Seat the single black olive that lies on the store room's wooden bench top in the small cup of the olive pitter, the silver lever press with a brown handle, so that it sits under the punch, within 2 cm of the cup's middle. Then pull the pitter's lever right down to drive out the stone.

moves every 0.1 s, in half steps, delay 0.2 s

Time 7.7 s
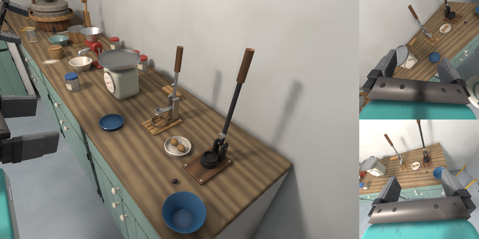C539 R448570323568536564565510425094 L378570443589540523493561421094

hold
R507510506500502500500
R516528517498504501497
R523544529497506503500
R530554535497508505500
R535564540495510505500
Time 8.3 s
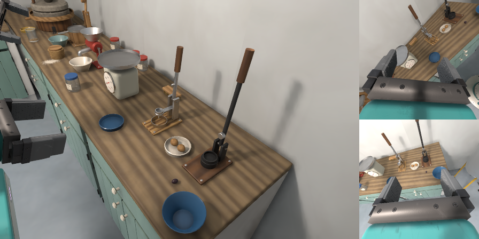C539 R450574326569538562563509423091 L378570443589540523493561421094

R535566540495510505500
R536566538495510505496
R537570541495510505500
R541578548497510505500
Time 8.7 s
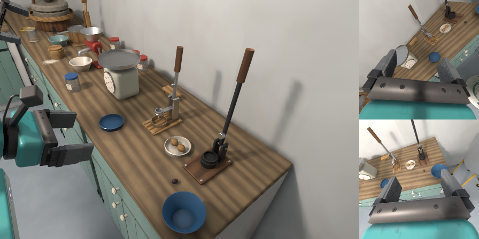C539 R458588334572543555557509418087 L378570443589540523493561421094

R543580550496512507500
R545582551494512507496
R543580548495512505500
R545582549494512507500
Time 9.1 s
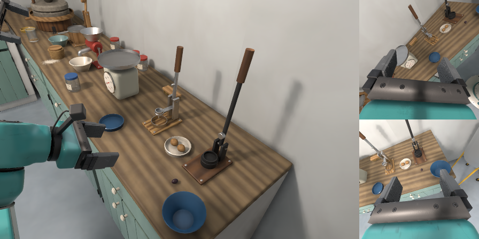C539 R467605344574548546549508413083 L378570443589540523493561421094

R543578548494512507500
R545582551494514507496
R543582548493512504500
R544582546493512504500
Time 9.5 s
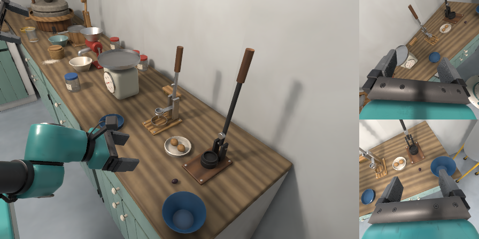C539 R476623355576553537540506409079 L378570443589540523493561421094

R544584546495512505500
R544582545497510505496
R545582543497510505500
R545584541495510505500
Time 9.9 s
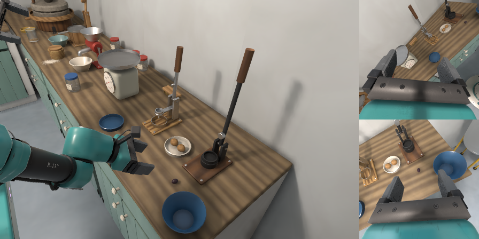C539 R486641366577558528532503405075 L378570443589540523493561421094

R547584535495508503500
R549586533497508503497
R543578526497506503500
R538570520
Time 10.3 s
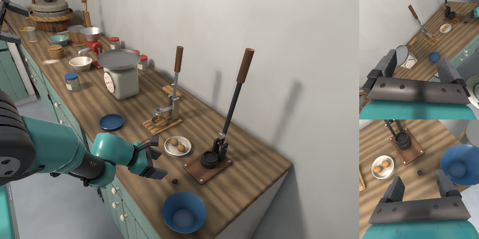C539 R496660374577561520525501403072 L378570443589540523493561421094

R530552512
R521536507500500500500
R512520503
R506510500
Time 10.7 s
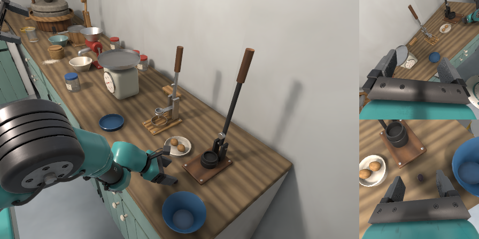C539 R504674378576562518523500403072 L378570443589540523493561421094

R502502501
hold
hold
R500500500
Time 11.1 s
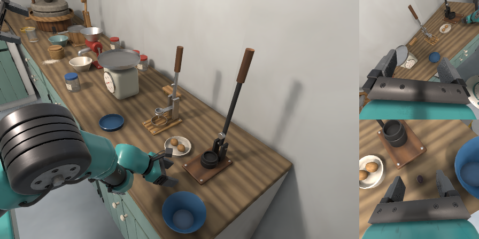C539 R505675378576562518523500403072 L378570443589540523493561421094

R500502500500500500485
R506512502
R515526506500500500473
R521534507
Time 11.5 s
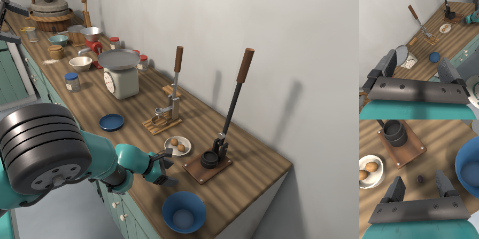C539 R505676378576562518523500403067 L378570443589540523493561421094

R521538507500500500485
R517532505
R512526503
R506514502
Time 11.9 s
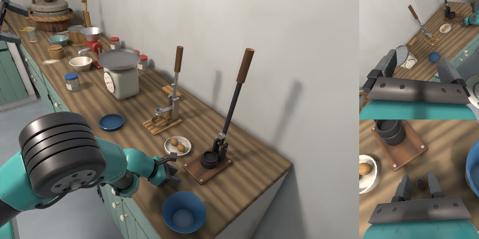C539 R510683380576562518523500403038 L378570443589540523493561421094

hold
hold
R500500500500500500476
hold
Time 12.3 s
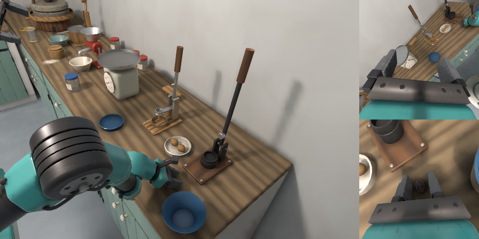C539 R511686380576562518523500403038 L378570443589540523493561421094

hold
hold
hold
hold
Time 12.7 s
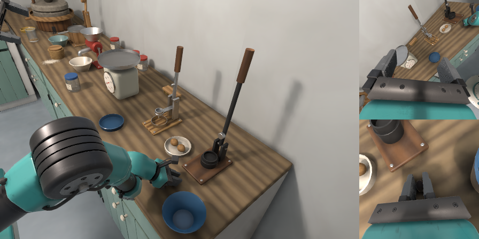C539 R511686380576562518523500403018 L378570443589540523493561421094

R500500500500500500497
hold
hold
hold
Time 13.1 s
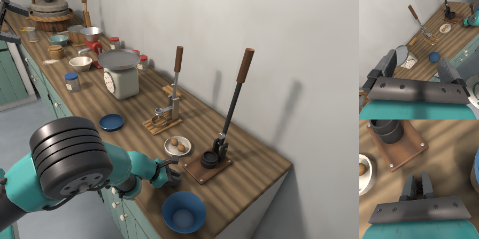C539 R511686380576562518523500403017 L378570443589540523493561421094

hold
R498478506
R495454513
R487432526500498500500
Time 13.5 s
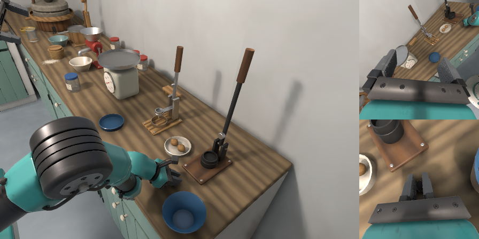C539 R511686380576562518523500403017 L378570443589540523493561421094

R480424538501494498500
R470426558501490498500
R462440573501486498500
R456454582503484497500
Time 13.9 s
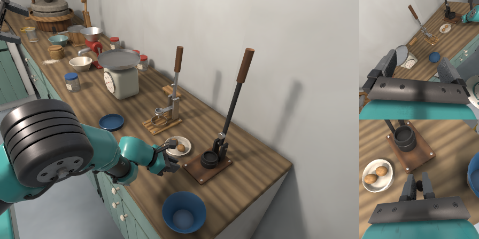C539 R507671387576562521526500403017 L378570443589540523493561421094

R455468585503482497500
R453474593501480496500
R452476591501480496500
R451476593503480497500
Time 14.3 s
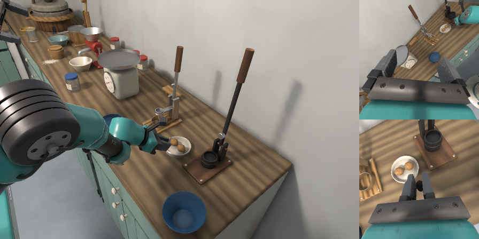C539 R498662405574560531538500407017 L378570443589540523493561421094

R454478589503482497500
R454478591503482495500
R454480591502482494500
R458484590501482496500
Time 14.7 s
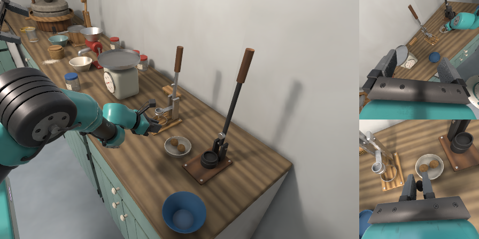C539 R487656425571557542551501414017 L378570443589540523493561421094

R462486591502484499500
R470490583502488499500
R479494573501492498500
R488498555
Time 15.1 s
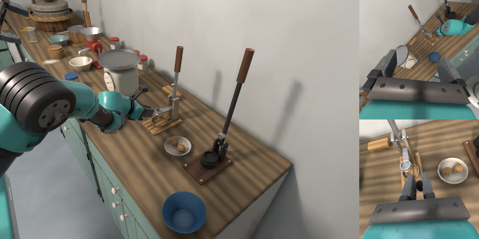C539 R478653447566555551561500421017 L378570443589540523493561421094

R494502538500498500500
R499502520
R500500508
hold
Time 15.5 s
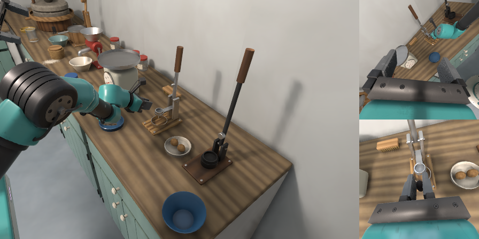C539 R476653456565555552563500422017 L378570443589540523493561421094

hold
R500500500
hold
R501502502
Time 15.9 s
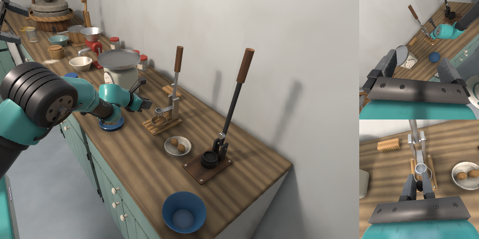C539 R476653456565555553563500422017 L378570443589540523493561421094

R516504510
R532510521
R544518530
R549522535
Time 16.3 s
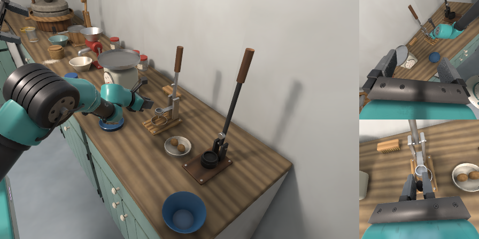C539 R478654458565554553563500422017 L378570443589540523493561421094

R540526527
R530528520
R519526513
R508524508500500500517
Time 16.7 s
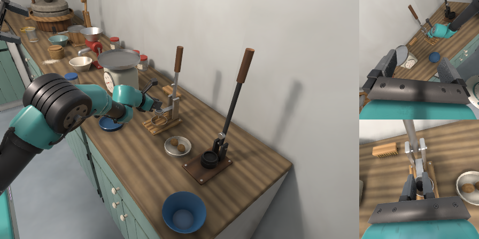C539 R488659464565555553563500422017 L378570443589540523493561421094

R503512503
hold
hold
hold
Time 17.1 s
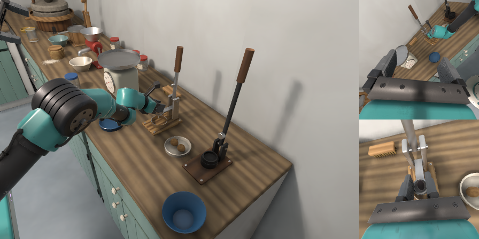C539 R489663466565555553563500422032 L378570443589540523493561421094

hold
R502476501502500499506
R504448501502500499511
R509424506503500495500
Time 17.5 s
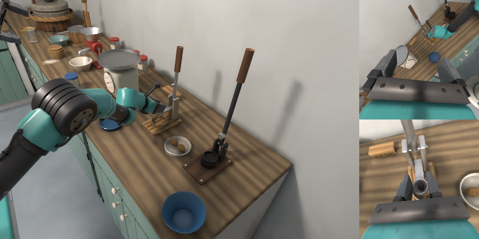C539 R489662466565555553563500422034 L378570443589540523493561421094

R513408512506500491505
R519400515509500490500
R522400518509500488504
R522400518509500488500
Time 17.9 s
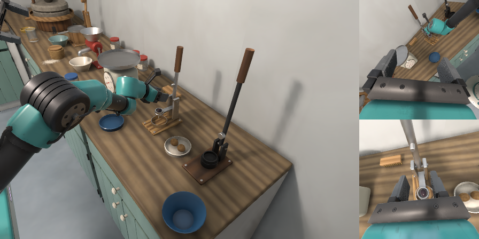C539 R492645468568549555563500422050 L378570443589540523493561421094

R522398518509500488500
R526400519509500488500
R529404524509500488500
R536414528509500490500
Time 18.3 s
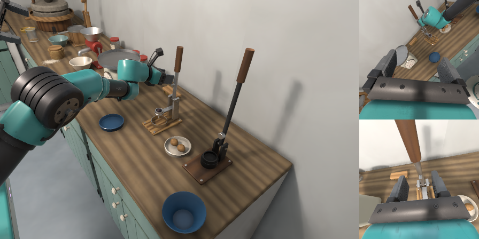C539 R497623472571539558563500422054 L378570443589540523493561421094

R543420534506500491494
R545438534506500493500
R541454533503500495496
R534474527
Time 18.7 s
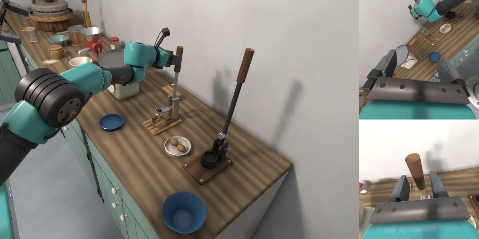C539 R505604479574531560563500422048 L378570443589540523493561421094

R523484523
R513494512
hold
hold
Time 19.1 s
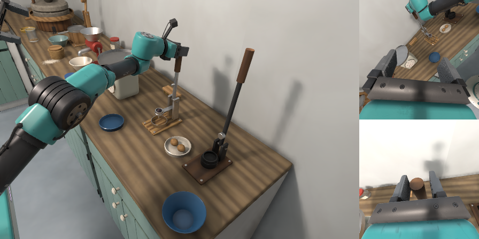C539 R512599484574530560563500423044 L378570443589540523493561421094

R500500500500500500478
hold
hold
hold
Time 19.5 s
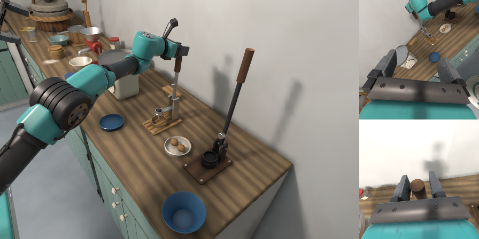C539 R512599484574530560563500422038 L378570443589540523493561421094

hold
R505500497 L500500500
R505500497500502500492
hold
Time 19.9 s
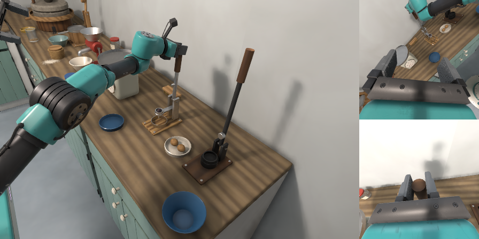C539 R512599485574529561563500423028 L378570443589540523493561421094

hold
hold
hold
R486500484499500502500
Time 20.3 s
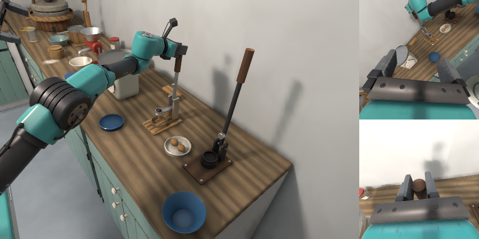C539 R512599485574529560563500423028 L378570443589540523493561421094

R462500470497500503500
R440506451494500507500
R425514439493500511500
R418524433491500512500
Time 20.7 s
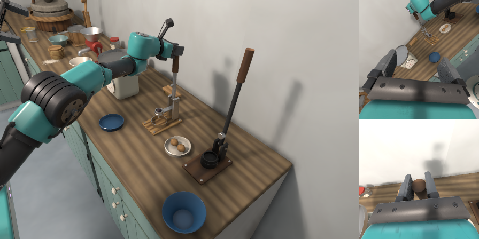C539 R507599481574531560563500422028 L378570443589540523493561421094

R418534433491500512500 L500500500
R420544436491500512500
R423552439491502512504
R426560442491500512492
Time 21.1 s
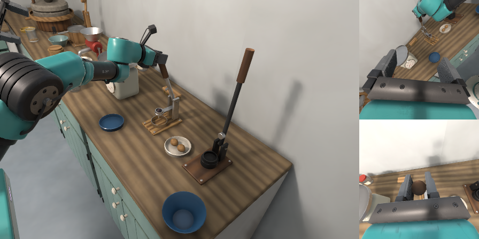C539 R489604466572538558563500422028 L378570443589540523493561421094

R430568445491498512500
R436576450491498512500
R441580456491500512500
R447590459491500512500
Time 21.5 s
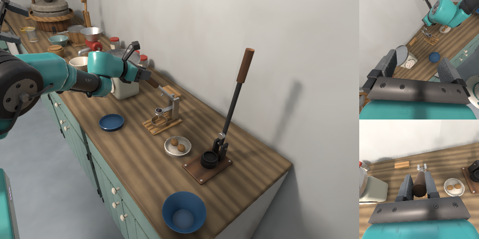C539 R474617454570545556563500422028 L378570443589540523493561421094

R453594465491500512500
R460594471
R467596477495500505500 L500500500
R475588483497500503504
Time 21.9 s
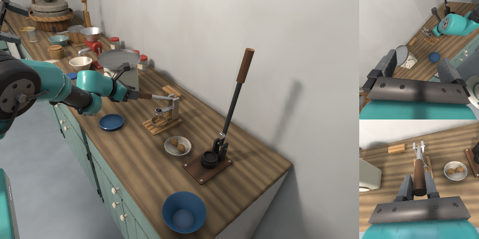C539 R463636445566553553563500422028 L378570443589540523493561421094

R482576489
R487564493
R491550496
R492538498498500501500
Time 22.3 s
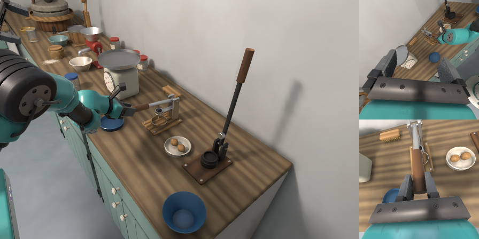C539 R459653442566554553563500422028 L378570443589540523493561421094

R494526498
R494520498
R494522498
R496522499
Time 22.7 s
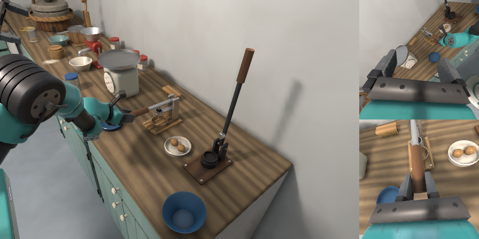C539 R459660441566554553563500422028 L378570443589540523493561421094

R496520501
hold
R498512501
hold
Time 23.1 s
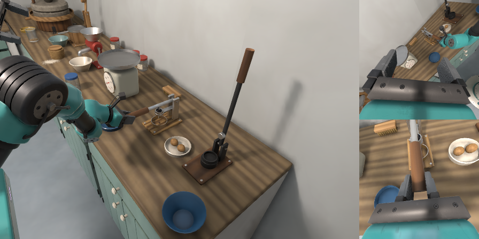C539 R458662441566554553563500422028 L378570443589540523493561421094

hold
R498504501498500501510
R496498501498500501526
R489494495
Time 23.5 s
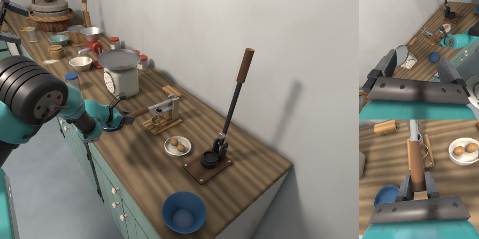C539 R458662441565554553563500422028 L378570443589540523493561421094

R477488486500500500536
R460474471
R458460464500500500534
R452444461499500502500
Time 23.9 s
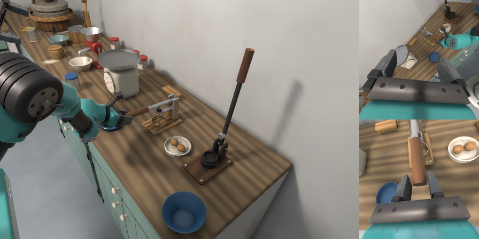C539 R455660439565554553563500422043 L378570443589540523493561421094

R452436463497500503521
R459436469
R468442473498500501506
R474454479497500503500
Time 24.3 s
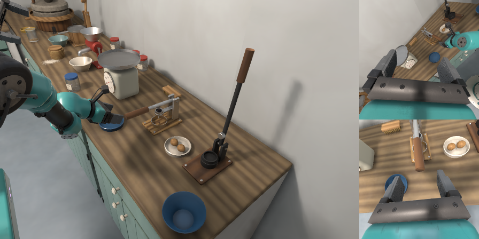C539 R444648430564556553563500423078 L378570443589540523493561421094

R481466487
R491480494
hold
R500500500
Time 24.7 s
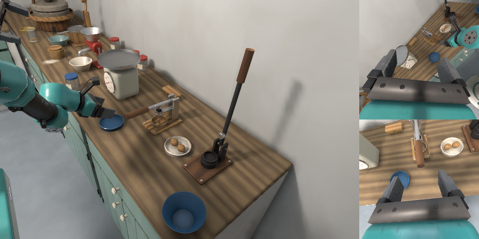C539 R439638426563557552563500423081 L378570443589540523493561421094

hold
hold
hold
hold
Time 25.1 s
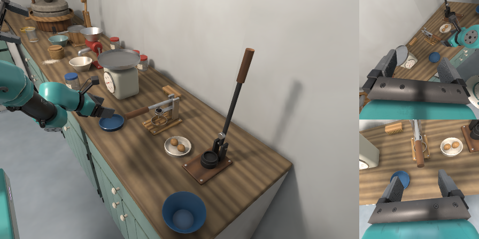C539 R439638426563557552563500423081 L378570443589540523493561421094

hold
hold
hold
hold
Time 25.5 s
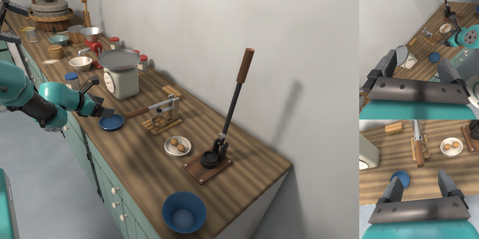C539 R439638426563557552563500423081 L378570443589540523493561421094

hold
hold
hold
hold
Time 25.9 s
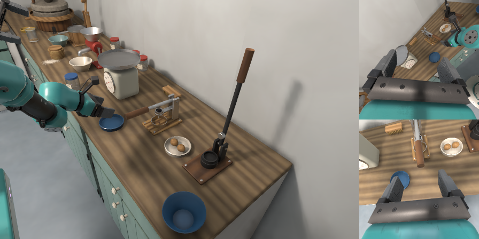C539 R439638426563557552563500423081 L378570443589540523493561421094

hold
hold
hold
hold
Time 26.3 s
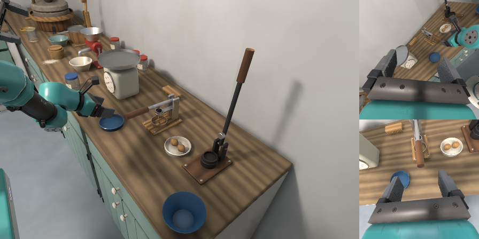C539 R439638426563557552563500423081 L378570443589540523493561421094

done
